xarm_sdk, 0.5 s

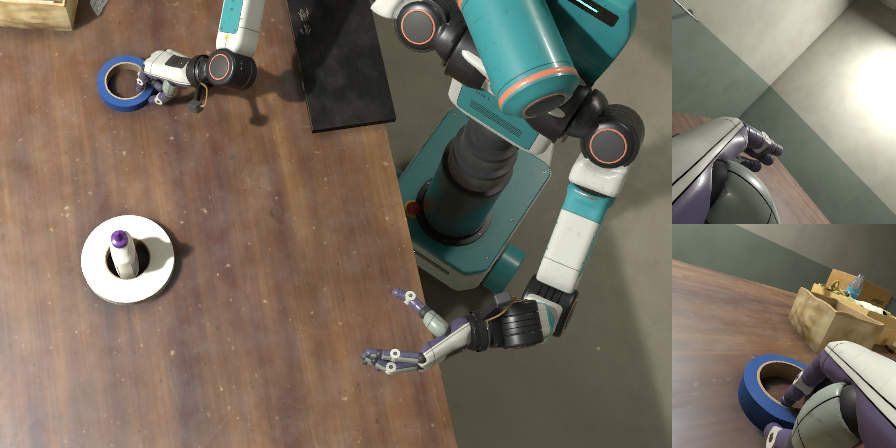R 405 -592 20, 34 -22 -91, 0 -97 24, 0, tips 15 37 122, 15 66 123, 6 36 86, -9 31 77, -18 32 70. L 604 54 309, 14 -99 -4, -99 -14 -8, 93, tips 15 10 122, 21 -103 119, 4 -105 123, -13 -106 119, -28 -102 98. Camera 1075 113 1967, -32 -12 -94, -56 83 8
right.set_servo_cartesian([404.6, -591.6, 20.3, 165.4, -19.5, 4.9])
right.set_gripper_position(0)
right.move_thumb(15.2, 36.6, 121.7)
right.move_index(15.2, 65.9, 122.7)
right.move_middle(6.4, 36.0, 86.1)
right.move_ring(-8.8, 31.1, 77.5)
right.move_little(-18.2, 31.8, 69.6)
left.set_servo_cartesian([603.6, 54.1, 309.3, -114.4, -85.0, -147.4])
left.set_gripper_position(850)
left.move_thumb(15.0, 9.7, 122.0)
left.move_index(21.3, -103.4, 119.1)
left.move_middle(4.0, -104.9, 122.9)
left.move_ring(-12.6, -105.6, 119.4)
left.move_little(-28.4, -101.5, 98.4)

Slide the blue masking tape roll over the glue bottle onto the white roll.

right.set_servo_cartesian([408.1, -587.9, 46.4, 165.4, -19.5, 4.9])
right.move_thumb(17.0, 49.6, 116.2)
right.move_index(17.1, 54.2, 119.7)
right.move_middle(6.5, 32.3, 78.6)
right.move_ring(-8.6, 29.1, 70.3)
right.move_little(-16.1, 29.9, 61.6)
left.set_servo_cartesian([603.5, 54.2, 309.3, -114.1, -85.0, -147.6])
